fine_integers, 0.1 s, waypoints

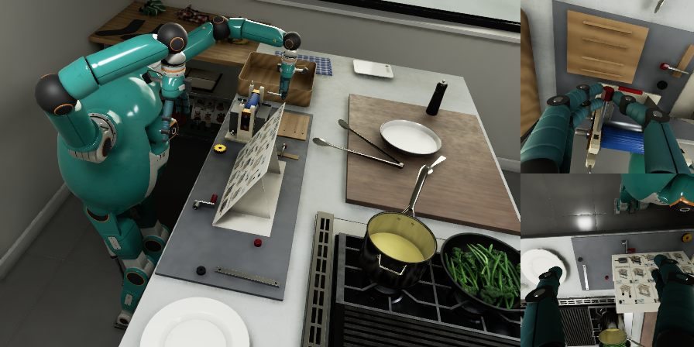R 277 -265 405, 0 0 -100, 0 100 0, 126, tips 0 -75 146, 12 74 147, -12 74 147. L 515 433 171, 0 1 -100, 13 -99 -1, 10, tips 0 15 145, 12 -13 146, -12 -12 146. Base. Camera 623 -1261 1078, -7 78 -62, 98 18 10
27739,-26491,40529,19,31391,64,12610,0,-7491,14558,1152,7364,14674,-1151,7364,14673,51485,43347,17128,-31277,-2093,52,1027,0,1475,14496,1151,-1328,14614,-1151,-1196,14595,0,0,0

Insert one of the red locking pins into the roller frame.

27760,-26499,40510,12,31409,-1,12610,0,-7487,14560,1152,7360,14675,-1151,7360,14675,50658,43397,17234,-31275,-2023,57,0,0,-182,13757,1152,-80,14151,-1151,-48,14149,-26,24,-5
